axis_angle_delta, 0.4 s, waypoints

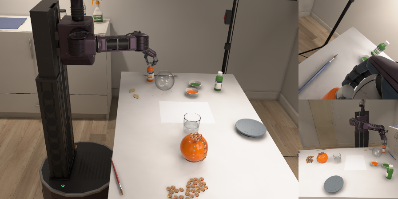R 436 227 879, 1 10 -100, 100 4 1, 18, tips 12 25 103, 18 54 105, 3 57 105, -10 50 103, -24 52 92. Camera 342 -1592 1658, 5 87 -50, 100 -3 4

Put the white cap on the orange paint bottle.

position: 0.0 0.0 -0.2; rotation: 0.01 0.97 -0.25 0.3; gripper: 2.8; thumb: 0.0 -0.6 0.0; index: 0.0 0.6 0.0; middle: 0.0 0.5 0.0; ring: 0.0 0.6 0.0; little: 0.0 0.6 0.0
